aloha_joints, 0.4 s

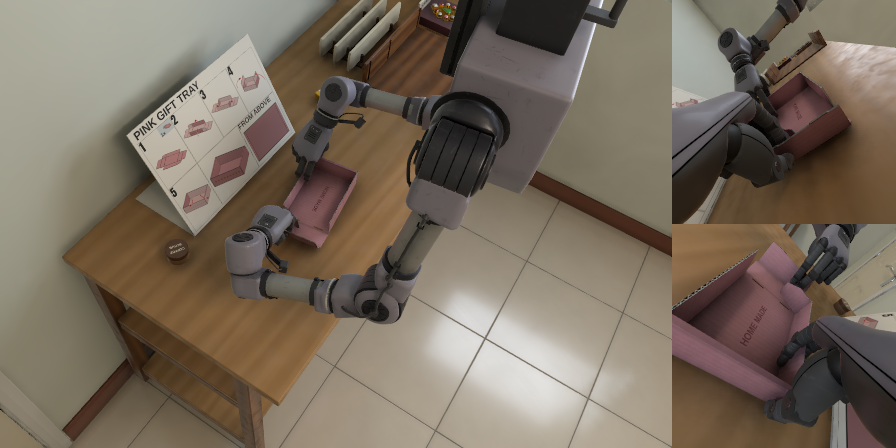R joints 0 3 83 -140 76 87, 397 -91 16, 10 -1 -99, 11 99 0, 41, tips 14 16 124, 23 74 124, 5 71 124, -12 43 56, -28 41 51. L joints 1 13 70 -109 84 73, 366 128 31, 0 -35 -94, 0 94 -35, 0, tips 15 -44 121, 21 -55 124, 5 -55 123, -11 -40 61, -27 -38 56. Torso joints 561. Base. Camera 10 874 1292, 17 -54 -82, -92 -40 7
[0.023, 0.221, 1.230, -1.900, 1.469, 1.267, 0.00, 0.015, -0.044, 0.121, 0.021, -0.055, 0.124, 0.005, -0.055, 0.123, -0.011, -0.040, 0.061, -0.027, -0.038, 0.056, 0.005, 0.047, 1.451, -2.443, 1.332, 1.522, 0.43, 0.014, 0.016, 0.124, 0.023, 0.074, 0.124, 0.005, 0.071, 0.124, -0.012, 0.043, 0.056, -0.028, 0.041, 0.051, 0.561, 0.000, 0.000, 0.000]

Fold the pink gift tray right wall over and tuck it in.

[0.014, 0.222, 1.295, -1.934, 1.480, 1.327, 0.00, 0.019, -0.068, 0.108, 0.020, -0.039, 0.117, 0.005, -0.043, 0.117, -0.011, -0.041, 0.057, -0.027, -0.039, 0.053, 0.002, 0.037, 1.435, -2.483, 1.308, 1.513, 0.27, 0.016, 0.030, 0.122, 0.023, 0.070, 0.124, 0.005, 0.070, 0.124, -0.012, 0.043, 0.056, -0.028, 0.041, 0.051, 0.560, 0.000, 0.000, 0.000]
